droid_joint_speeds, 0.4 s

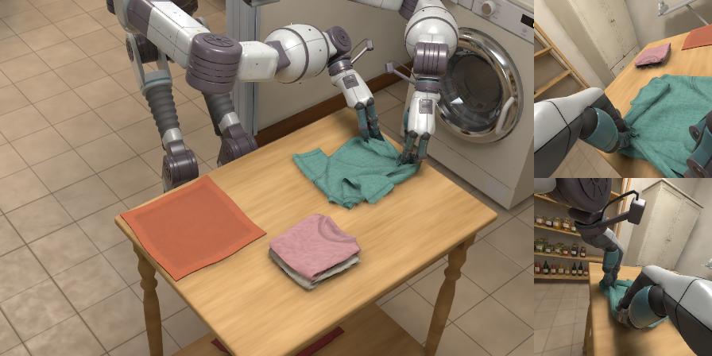R joints 132 -1 -106 113 -141 101 -38, 630 262 838, 37 23 -90, 89 -35 28, 0, tips 20 52 153, 30 63 155, 4 59 153. L joints 92 64 -52 109 74 -60 15, 762 290 837, 1 -11 -99, -89 45 -6, 0, tips 21 -47 154, 30 -65 156, 4 -60 153. Torso joints 283. Base. Camera 1913 -742 2073, -66 36 -66, 45 89 3

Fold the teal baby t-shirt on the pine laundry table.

[0.03, 0.02, -0.04, 0.02, -0.07, -0.05, -0.04, 1.00, 0.000, 0.000, 0.000, 0.000, 0.000, 0.000, 0.000, 0.000, 0.000, 0.12, -0.09, -0.12, 0.09, -0.51, -0.31, 0.71, 1.00, 0.000, 0.000, 0.000, 0.000, 0.000, 0.000, 0.000, 0.000, 0.000, -0.002, 0.000, 0.000, 0.000]
